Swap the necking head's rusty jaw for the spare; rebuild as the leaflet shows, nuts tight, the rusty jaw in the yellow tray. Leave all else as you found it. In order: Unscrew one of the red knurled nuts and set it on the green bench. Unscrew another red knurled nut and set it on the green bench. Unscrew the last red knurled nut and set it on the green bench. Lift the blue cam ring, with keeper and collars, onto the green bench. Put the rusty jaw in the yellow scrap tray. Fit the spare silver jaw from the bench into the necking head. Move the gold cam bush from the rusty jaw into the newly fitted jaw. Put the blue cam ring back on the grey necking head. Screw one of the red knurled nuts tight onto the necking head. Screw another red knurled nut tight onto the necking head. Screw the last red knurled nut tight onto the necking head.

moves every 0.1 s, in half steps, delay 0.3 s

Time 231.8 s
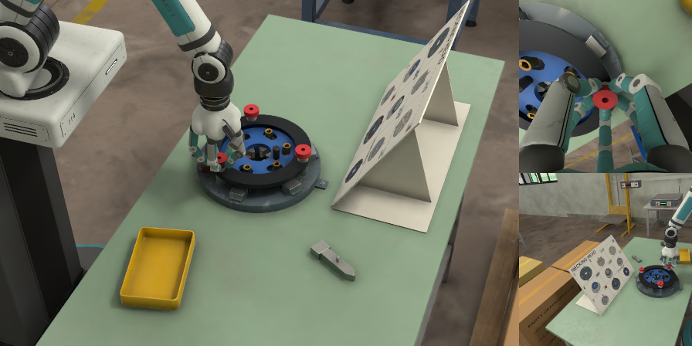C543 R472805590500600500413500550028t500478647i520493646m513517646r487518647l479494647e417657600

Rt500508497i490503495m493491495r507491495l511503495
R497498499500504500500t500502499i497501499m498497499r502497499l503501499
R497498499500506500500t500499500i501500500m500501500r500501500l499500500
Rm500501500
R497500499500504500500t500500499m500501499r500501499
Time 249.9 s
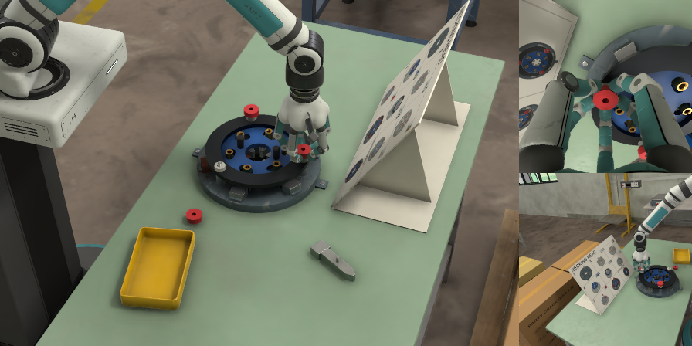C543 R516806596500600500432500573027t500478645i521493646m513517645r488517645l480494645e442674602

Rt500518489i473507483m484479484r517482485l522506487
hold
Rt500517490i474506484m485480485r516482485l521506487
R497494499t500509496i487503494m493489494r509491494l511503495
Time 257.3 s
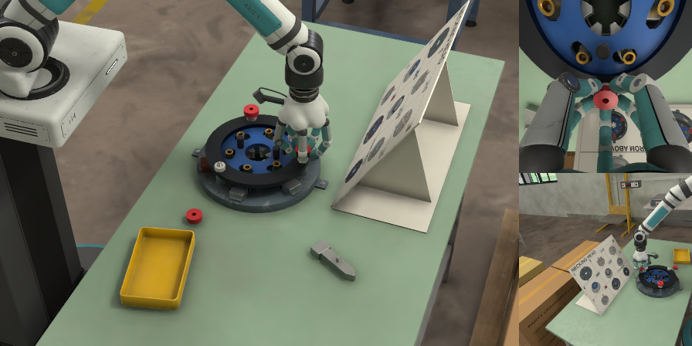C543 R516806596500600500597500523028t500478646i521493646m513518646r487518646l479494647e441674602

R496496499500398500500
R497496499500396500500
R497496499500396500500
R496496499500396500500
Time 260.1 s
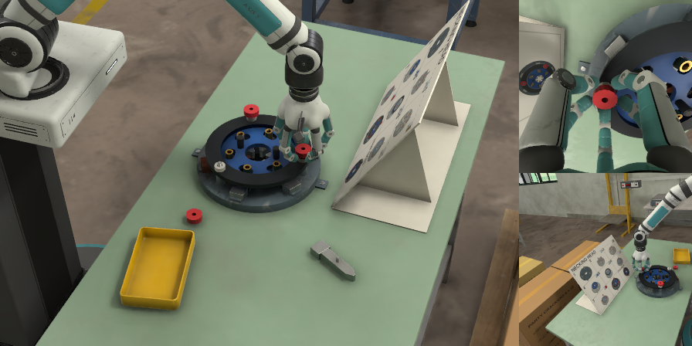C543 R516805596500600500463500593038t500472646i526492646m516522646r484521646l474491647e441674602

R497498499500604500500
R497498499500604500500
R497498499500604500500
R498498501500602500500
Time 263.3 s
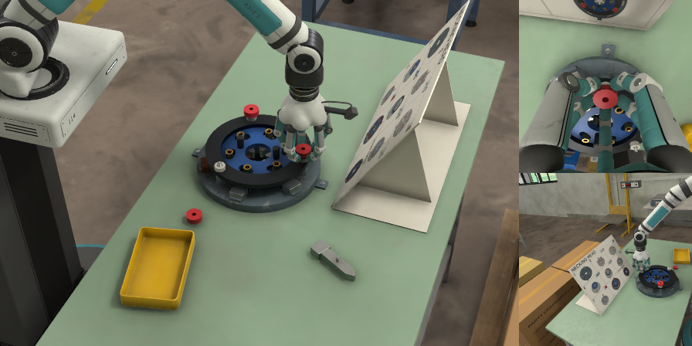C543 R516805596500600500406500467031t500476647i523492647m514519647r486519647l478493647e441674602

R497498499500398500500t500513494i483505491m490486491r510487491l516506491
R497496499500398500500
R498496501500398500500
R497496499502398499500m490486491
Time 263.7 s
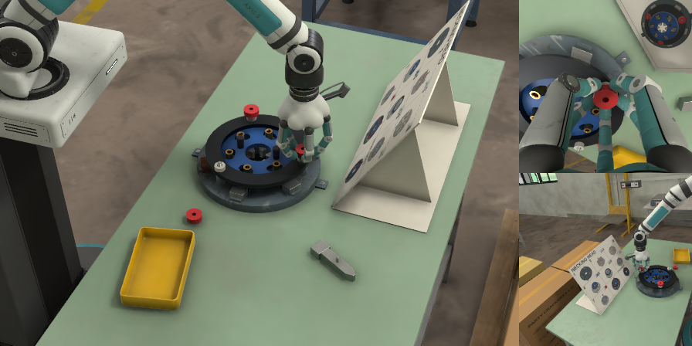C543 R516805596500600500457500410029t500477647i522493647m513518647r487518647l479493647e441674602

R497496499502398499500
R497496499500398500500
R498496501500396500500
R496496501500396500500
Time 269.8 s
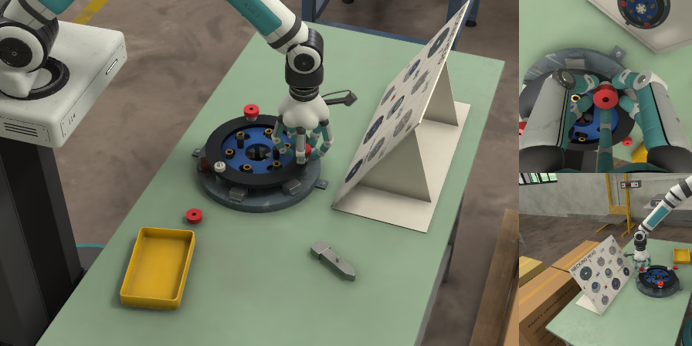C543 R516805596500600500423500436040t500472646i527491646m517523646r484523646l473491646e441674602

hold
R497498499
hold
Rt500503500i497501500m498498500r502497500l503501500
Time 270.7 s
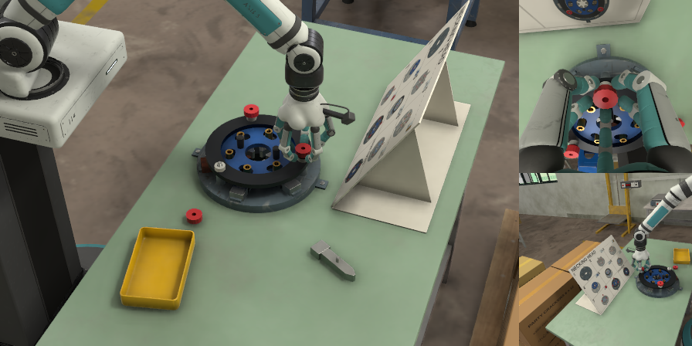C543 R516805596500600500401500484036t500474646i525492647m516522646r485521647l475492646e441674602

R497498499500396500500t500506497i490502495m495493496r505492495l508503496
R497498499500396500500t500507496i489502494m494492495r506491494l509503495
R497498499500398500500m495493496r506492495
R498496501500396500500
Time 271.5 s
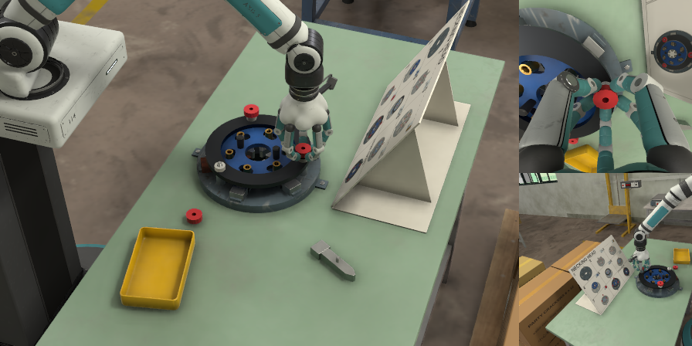C543 R516805596500600500504500400029t500477646i522494646m513518646r487518646l479493646e441674602

R496496501500398500500
R496496499500396500500
R496496499500396500500t500505498i490500496
R496496499500396500500
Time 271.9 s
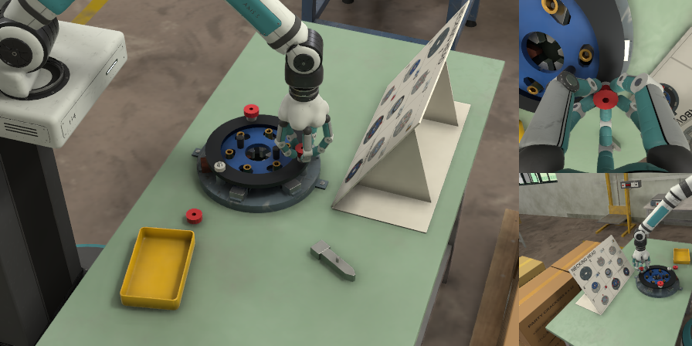C543 R516805596500600500567500426029t500478646i522494646m513518646r487518646l479493645e441674602

R496496499500396500500
R496496499500398500500
R496496499500398500500
R496496499500396500500
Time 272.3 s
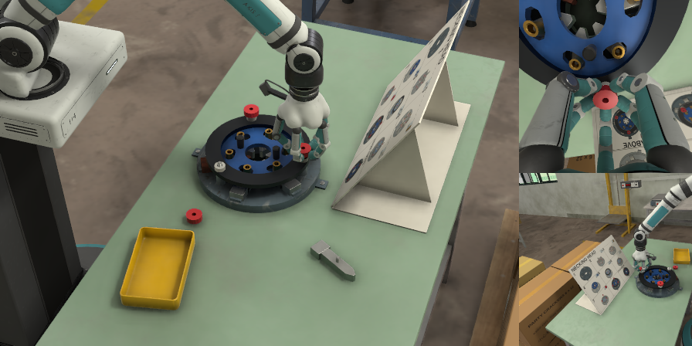C543 R516805596500600500600500506029t500477646i521494646m513518646r487518646l479493645e441673602

R496496499500396500500
R496496499500396500500
R497496499500396500500
R497496499500396500500
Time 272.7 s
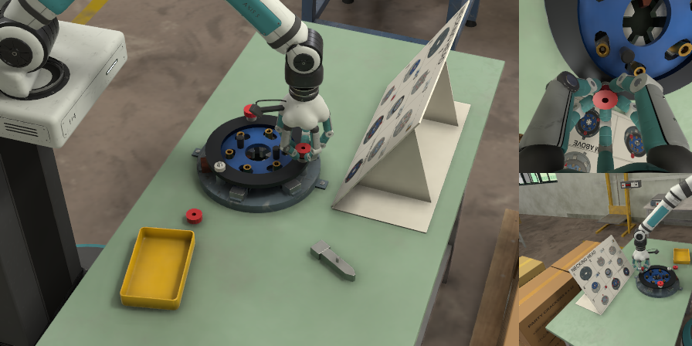C543 R516805596500600500573500568029t500477646i521493646m512518646r487518646l478493646e441673602

R497496499500398500500
R497496499499398498500
R497496499499396498500
R497498499500396500500
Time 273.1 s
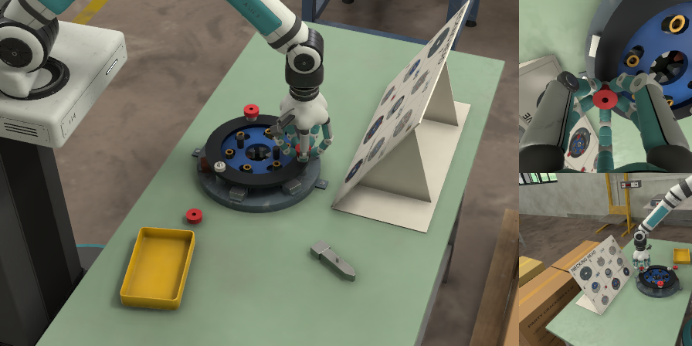C543 R516805596500600500492500600029t500477646i521493646m512518645r487518646l478493646e441674602

R497498499500396500500
R497496499500410500500
R497492499500450500500
R497492499
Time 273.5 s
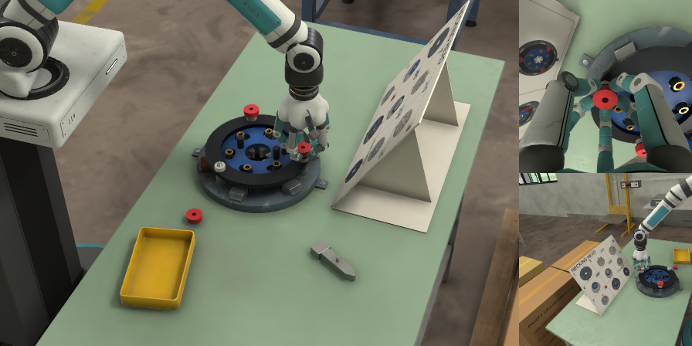C543 R516805596500600500423500564029t500477646i521493646m513518645r487518646l479493645e441674602

R497494499
hold
hold
R496476495500526500500
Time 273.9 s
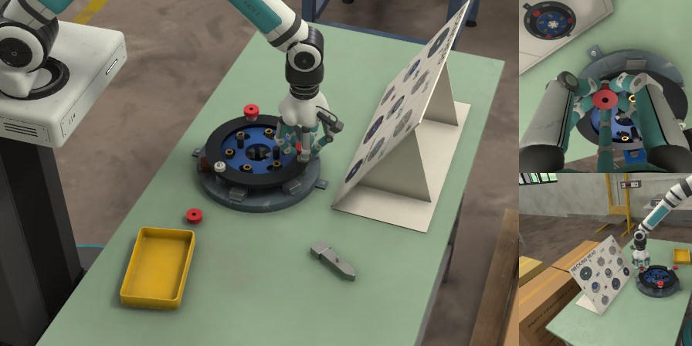C543 R516804596500600500404500527029t500477646i521493646m513518645r487518646l479493645e441673602

R493456486500556500500
R484460459499578498500
R477478432500592500500
R473490416500598500500
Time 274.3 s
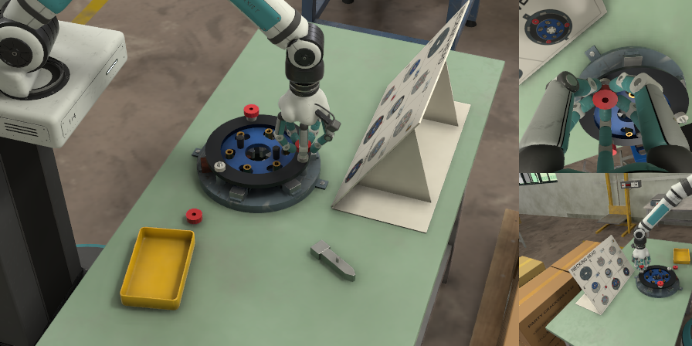C543 R516800595500600500409500541029t500477646i521493646m513518645r487518646l479493645e440672602

R473498410500598500500
R471500409500598500500
R471504410500598500500
R474522418500598500500
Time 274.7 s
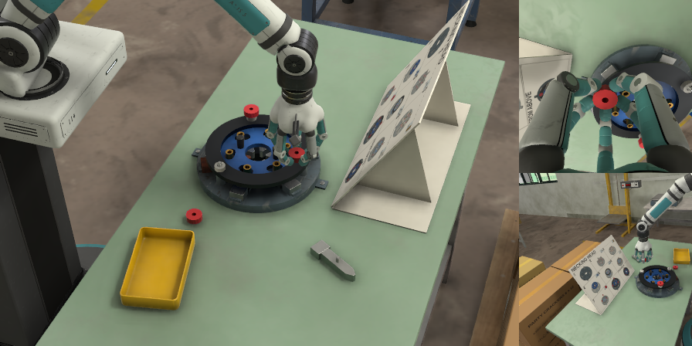C543 R511796580500600500457500590029t500477646i521493646m513518645r487518646l479493645e435669597

R475542428500598500500
R482564449498598501500
R490578472498598501500t500507497i489500495m496494497l508502497
R497578491500600500500
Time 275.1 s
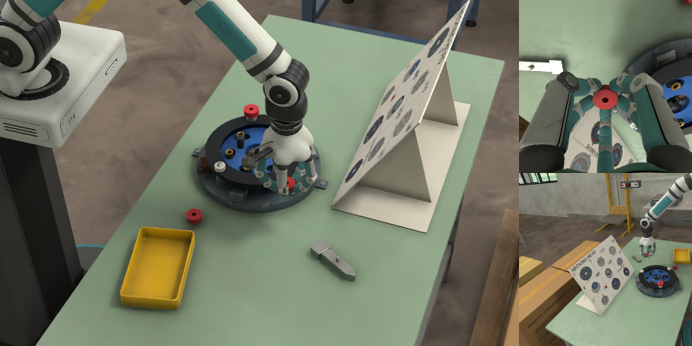C543 R506799563500600501522499598029t500477646i521493646m513518645r487518646l479493645e433669589

R497568499500594500500
R496552501500566500500
R498536501499536498500
R497518499499516498500
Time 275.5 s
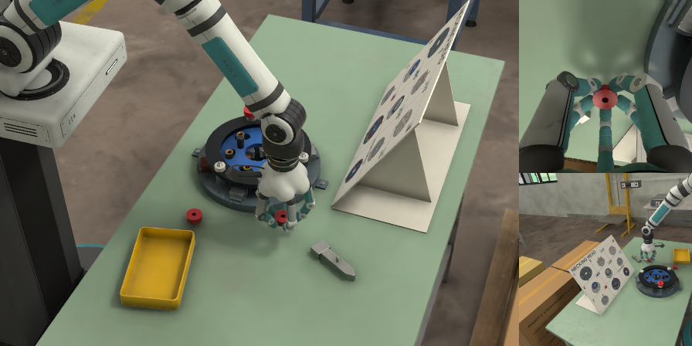C543 R504817556500600500588500548029t500477646i521493646m513518645r487518646l479493646e440678582

R497504499500504500500
hold
R498498501
hold
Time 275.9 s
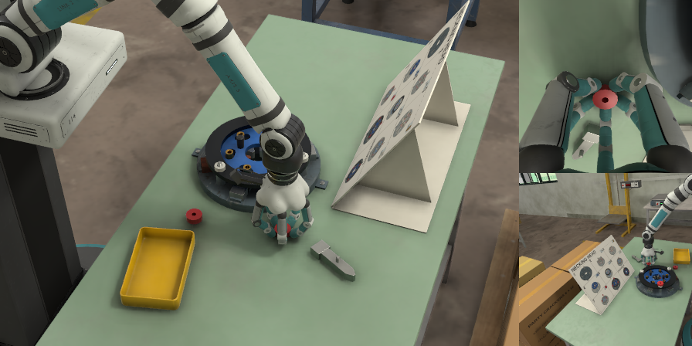C543 R504824556500600500597500524029t500477646i521493646m513518645r487518646l479493646e444683581

hold
Rt500503498i495500497m498497498r503496498l504501498
R497498499500502500500t500501500i499500500m500499500r500499500l501500500
R497498499500504500500t500499500i501500500m500501500r500501500l499500500
Rm500501500r499501500l499500500
R498498501500504500500t500499500m500501500l499500500
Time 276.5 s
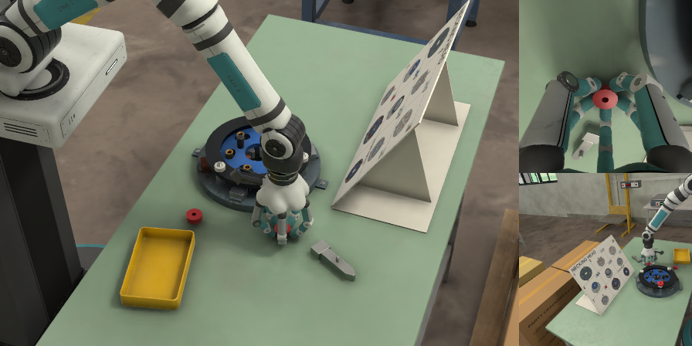C543 R504824556500600500597500525029t500477646i522492646m513518646r487518646l479493646e444683581

R498494501500506500500t500499500i501499500m501501500r499501500l499500500
R497472499500516500500t500495500i505498500m503504500r497504500l495499500
R497448499500530500500t500495500i506498500m503505500r497505500l495498500
R498424501499552498500m503504500r497504500l495498500
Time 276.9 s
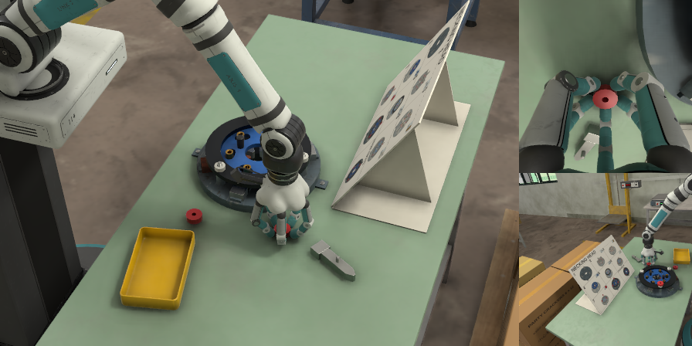C543 R504824556500600500598500521032t500475646i523492646m514519646r486519646l477492646e444683581

R498410505500572500500t500498500
R495408521500580500500
R491416541500580500500m501501500
R483440567502580499500
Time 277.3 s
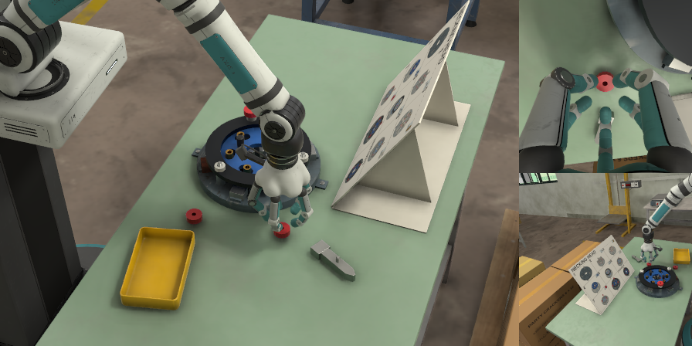C543 R504811556500600500599500490043t500470646i529491646m517523646r483524646l472491646e439677583

R480468589502582499500
R479486598501582502500
R479496600501582502500
R479500598502580499500
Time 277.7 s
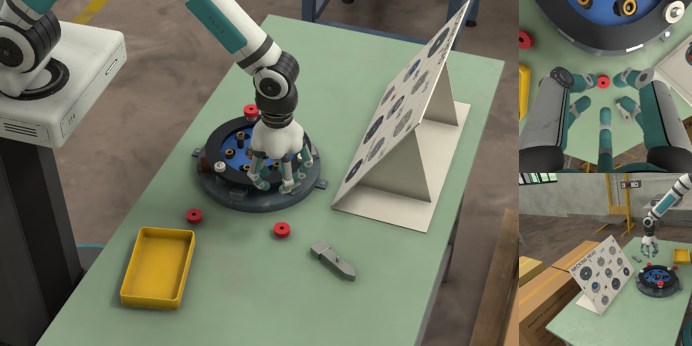C543 R502796568501600500575499434044t500470646i529490646m518524646r482524646l471490646e430666590

R478498594502578499500
R478498594502578499500
R479498594502578499500
R478498594502578499500
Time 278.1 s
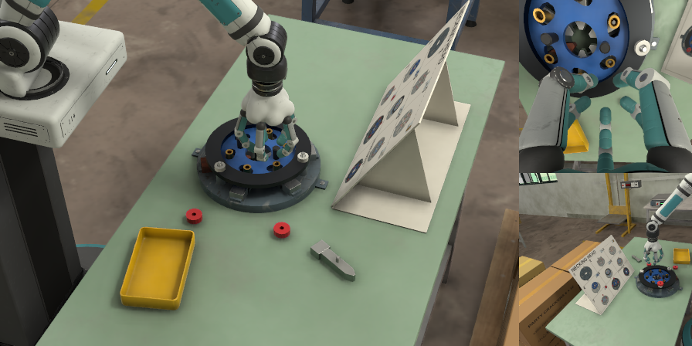C543 R498795588500600499530500405044t500470646i529490646m518524646r482524646l471490646e425662600

R478498594502578499500
R480498589502580499500
R480500583501582502500
R484498569501582502500
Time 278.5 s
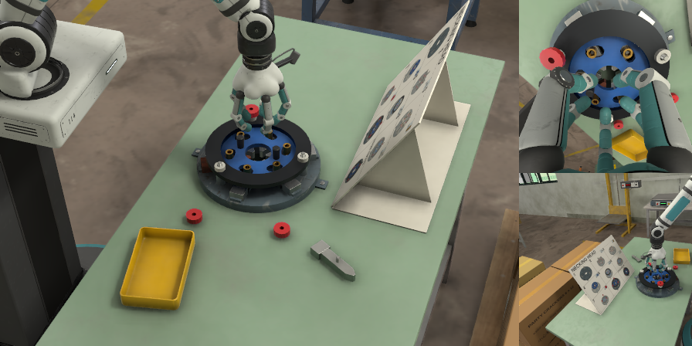C543 R493795612500600500464500407044t500470646i529490646m518524646r482524646l471490646e422659608

R488498553502580499500
R491498529502556499500
R494498508502524499500
hold
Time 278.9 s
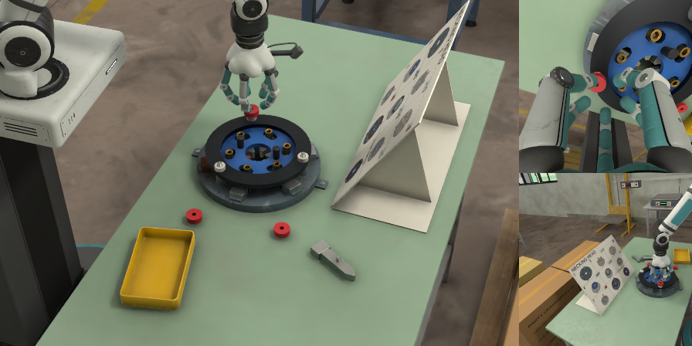C543 R489795629500600499416499445044t500470646i529490646m518524646r482524646l471490646e420659615

hold
R499522498500500500500
R499544498
R497548499
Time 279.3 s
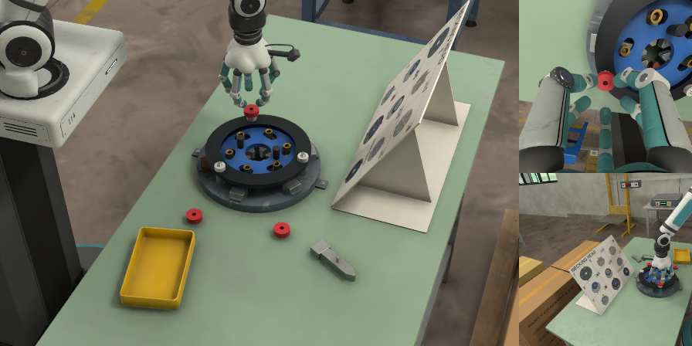C543 R489795632500600500408500461044t500470646i529490646m518524646r482524646l471490646e420659617

R497540499
R497522499
hold
hold
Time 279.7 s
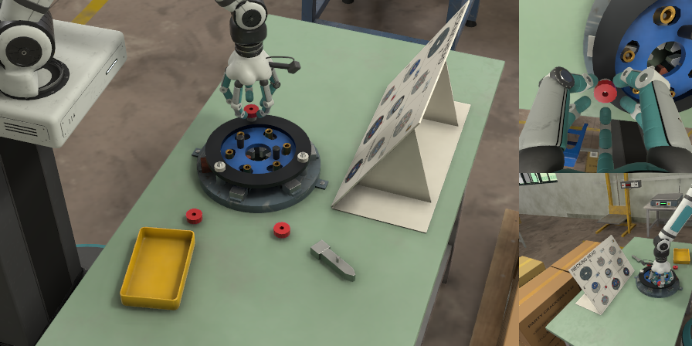C543 R489804632500600500408500461044t500470646i529490646m518524646r482524646l471490646e425662618

R497498499500498500500t500501500i499500500l501501500
R497498499500496500500t500505500i496502500m498497500r502497500l504502500
R497498499500494500500t500508500i492503500m496494500r504494500l507503500
R497498499500494500500t500510500i490503500m494492500r506491500l510503500
R497498499500494500500t500505500i490503500m494491500r506492500l510503500
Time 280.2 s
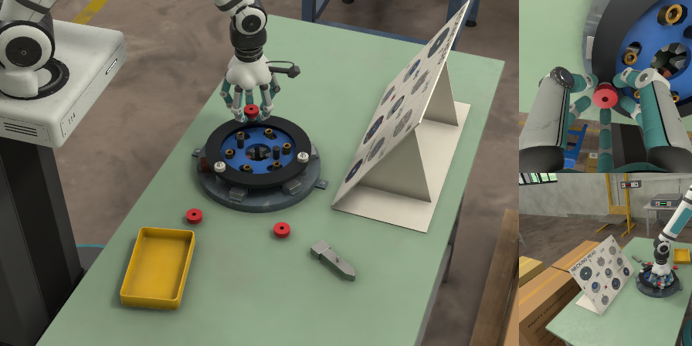C543 R489806631500600500408500461044t500470646i529490646m518524646r482524646l471490646e427663618

R497498499500488500500t500499500i499500500m497497500r503497500l502500500
R497500499500454500500t500505497i494502496m497497497r503496497l506502496
R497500499500416500500t500514493i482505490m491488491r510487491l517506490
R497498499499400498500t500522489i473509483m485479484r516479484l526509483
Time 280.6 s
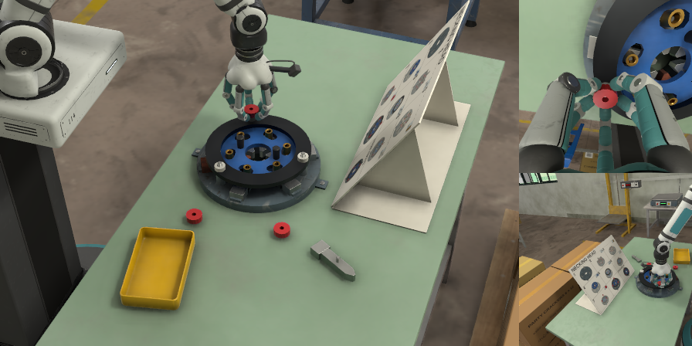C543 R489806632500600500410500457030t500477647i522493648m514518647r487518647l478493647e427663618

R497498499500396500500t500522488i471509481m484477483r517477482l528509482
R497498499500396500500m485477483l528508482
R497496499500396500500
R496496499500396500500
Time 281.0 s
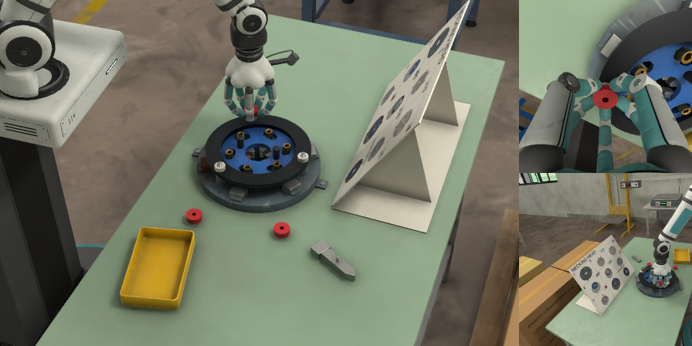C543 R489806631500600500445500417027t500478646i521493646m512518646r487517646l479494646e427663618

R497496499500398500500l527507482
R497496499500398500500
R496496499500396500500
R496496499500396500500
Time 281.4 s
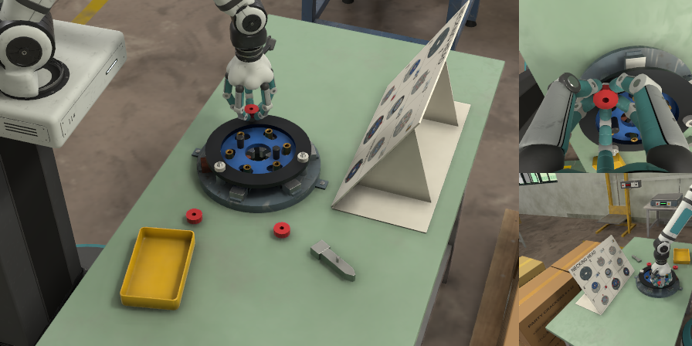C543 R489806631500600500512500401027t500479646i521494646m512518646r488517646l480494646e427663618

R496496499500396500500
R496496499500396500500
R496496499500398500500m486476482r516477481l527506482
R496496499500398500500
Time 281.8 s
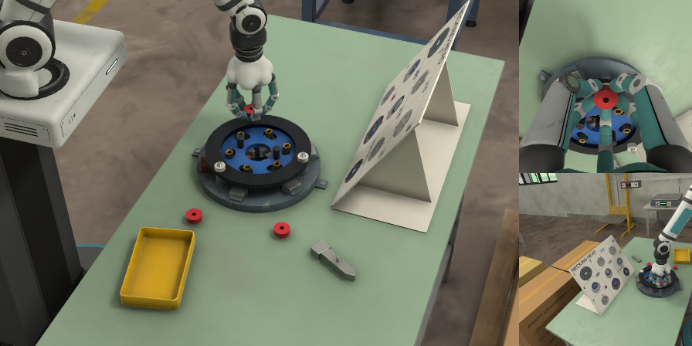C543 R489806631500600500585499447027t500479646i521494646m512518646r488517646l480494646e427663618

R496496499500396500500
R496496499500396500500
R496496499498396501500
R496496499498396501500
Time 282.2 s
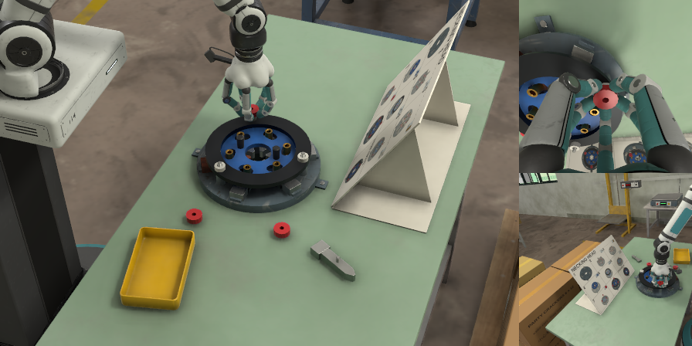C543 R489806631501600500597499523027t500479646i521494646m512518645r487517646l479494646e427663618

R496496499500398500500i472508482m487476483l528506482
R496496499500398500500
R496496499500396500500
R495496498500396500500
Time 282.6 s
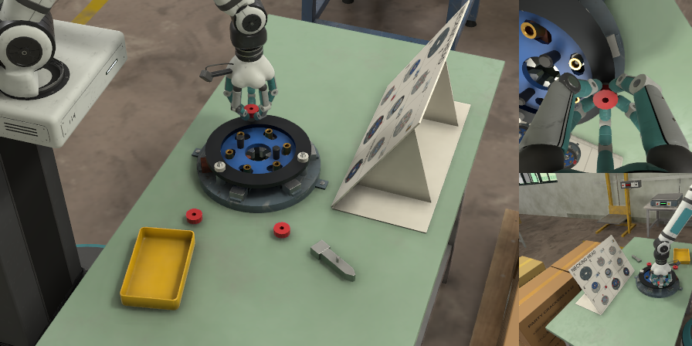C543 R489806632500600500551500586026t500479646i521494646m512518645r487517646l479494646e427663618

R495496498500396500500
R496496499500396500500
R496496499500398500500
R495496498500398500500
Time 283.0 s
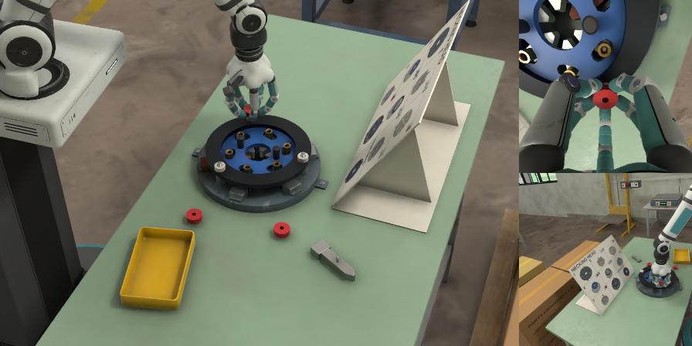C543 R489806632500600500475500597026t500479646i521493646m512518645r487517646l479494646e427663618

R497496497500396500500
R497496499500396500500
R497496499500424500500
R497496499500468500500
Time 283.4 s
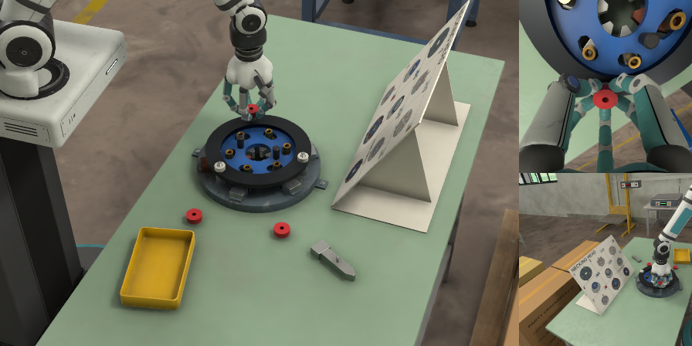C543 R489806632500600500413500550026t500478646i521493646m512517645r487516646l479494646e427663618

hold
R497496499500500500500m488476483r516478482l528506482
Rt500520489i473508483m487478485r516479484l527505484
Rt500510495i486504493m494488493r508489493l514503493
